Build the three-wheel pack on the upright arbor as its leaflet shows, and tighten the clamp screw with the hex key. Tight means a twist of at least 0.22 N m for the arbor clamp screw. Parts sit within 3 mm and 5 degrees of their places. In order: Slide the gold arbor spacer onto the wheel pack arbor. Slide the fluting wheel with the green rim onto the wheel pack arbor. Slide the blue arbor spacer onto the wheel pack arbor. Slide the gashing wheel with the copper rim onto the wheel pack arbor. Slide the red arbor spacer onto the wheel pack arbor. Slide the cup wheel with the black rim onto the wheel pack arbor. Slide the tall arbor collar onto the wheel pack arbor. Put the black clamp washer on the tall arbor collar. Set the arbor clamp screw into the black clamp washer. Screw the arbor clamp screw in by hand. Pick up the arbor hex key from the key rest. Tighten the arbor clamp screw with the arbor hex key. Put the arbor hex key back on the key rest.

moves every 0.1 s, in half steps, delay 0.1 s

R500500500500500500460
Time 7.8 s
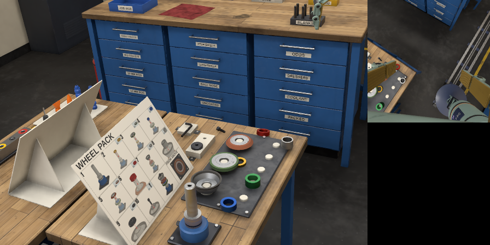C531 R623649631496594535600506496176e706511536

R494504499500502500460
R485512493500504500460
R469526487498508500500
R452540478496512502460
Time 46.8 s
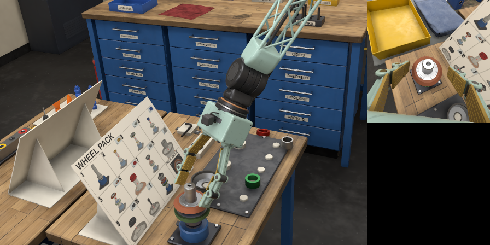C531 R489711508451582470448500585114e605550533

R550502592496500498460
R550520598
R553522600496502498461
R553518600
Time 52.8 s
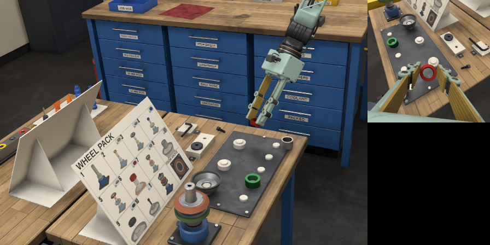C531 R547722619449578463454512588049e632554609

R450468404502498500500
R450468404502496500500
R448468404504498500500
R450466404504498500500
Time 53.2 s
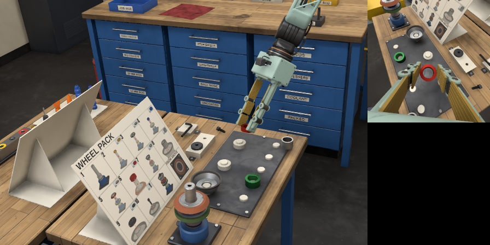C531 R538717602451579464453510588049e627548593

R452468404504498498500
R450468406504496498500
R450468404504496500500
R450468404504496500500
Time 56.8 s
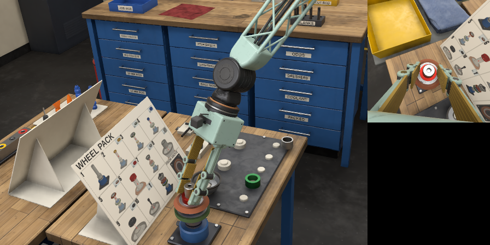C531 R487710506458587475448500585058e603551529

hold
hold
hold
R508492503
R519482512
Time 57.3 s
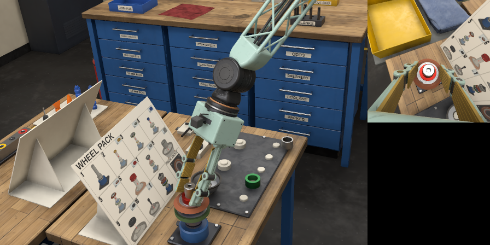C531 R487710506458587474448500585064e603551529

R536468527500502502500
R546462544498506502540
R544474571498508504540
R532496594496512504540
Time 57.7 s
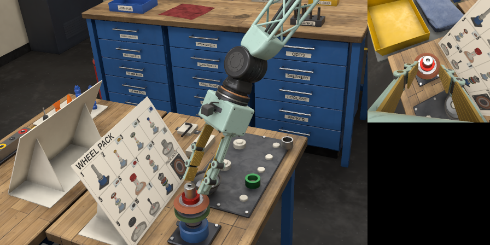C531 R494704513456586475450499587064e610545532

R517522605496514504540
R509532606497516506540
R505542602497516506500
R502550596499514506500
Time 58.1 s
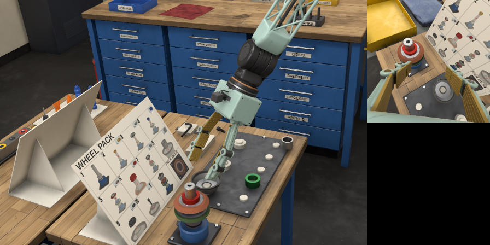C531 R498708534449583477459500591110e613544542

R501554586498512504500
R502552574500510504500
R500542552500508504500
R499528532
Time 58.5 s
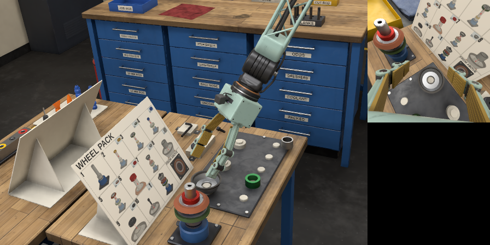C531 R498719551445581480466501594114e607550553

R499514514502502500500
hold
hold
hold
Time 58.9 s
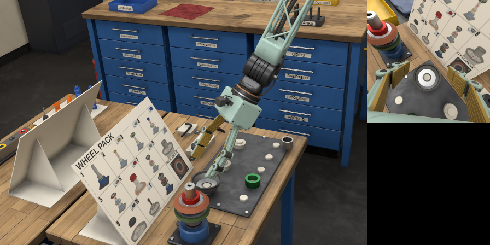C531 R498721554444581480467500594114e605552556

hold
R500510500
R500524500
R500544500
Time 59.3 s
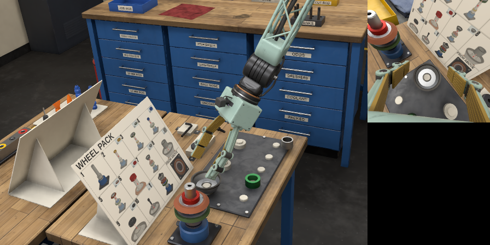C531 R498722553444581481467500594114e605552556

R500554500
R500548500
R500532502
R502520502
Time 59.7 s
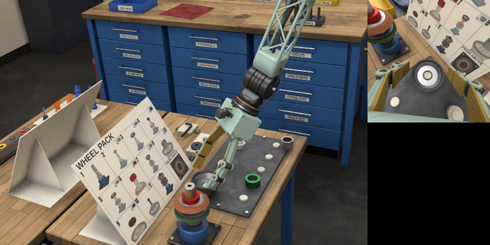C531 R498732553444581480467500594114e598558557

R500516500
R500510498
hold
hold
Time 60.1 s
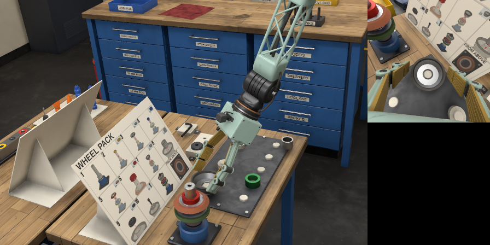C531 R498735553444581481467500594114e596561558

R500500500502500500473
hold
hold
hold
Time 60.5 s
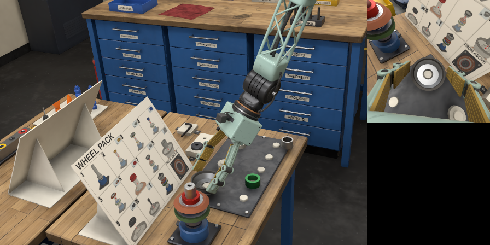C531 R498735553444581481467499594104e596561558

hold
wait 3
R500494500
R500484500
R500466500
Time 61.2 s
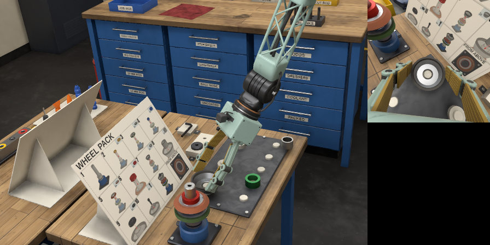C531 R498734553444581481467499595099e596560557

R500450500
R499426492500496500500
R496408482498492500500
R491400465498490498500
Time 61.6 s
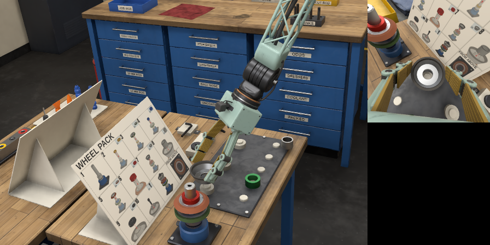C531 R498722553444581481466499594099e603554556

R486402449500490498500
R483408435500488500500
R484408431500488502500
R483418423498488500500
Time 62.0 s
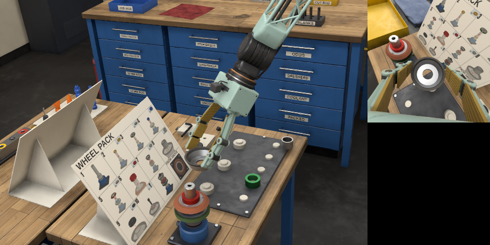C531 R495703542447581477459499591099e614544549

R479430413498488500500
R476452404498488500500
R475470398498488502500
R477488400498490502500
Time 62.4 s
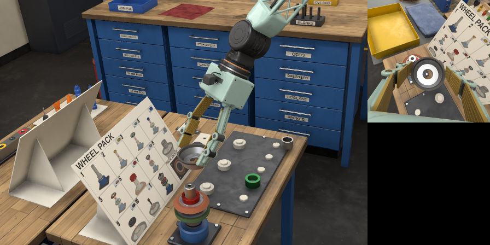C531 R492691526449582473453499588099e619539540

R480498409498492502500
R485500435
R491500461
R497500484
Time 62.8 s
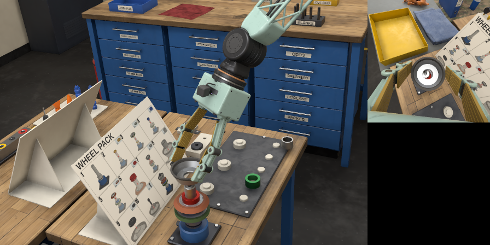C531 R487690507450582471448499586099e617541532

hold
hold
hold
R500508500498500500500
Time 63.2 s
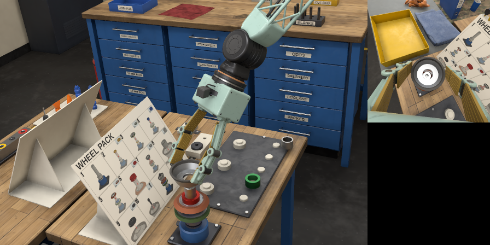C531 R487690506450581470448499585099e616541531

R500518500
R500524500498498500500
R500520500
R500518500
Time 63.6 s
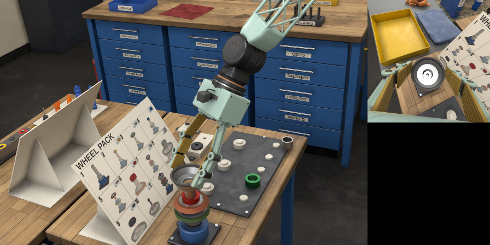C531 R487694506450581469447500585099e614543532

R500520500
R500530500
R502538500
R502534500
